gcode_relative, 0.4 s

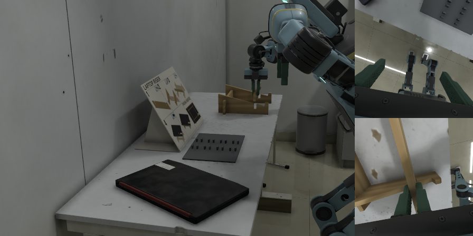R 384 -509 105, 0 0 -100, -99 16 0, 11. L 337 141 311, 0 0 -100, 0 -100 0, 110. Base. Camera 517 1606 609, 12 -95 -28, -99 -11 -4

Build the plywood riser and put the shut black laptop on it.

T1 G91 G1 X-1.9 Y-7.6 Z-3.8 A0.0 B0.0 C0.0 S0.5
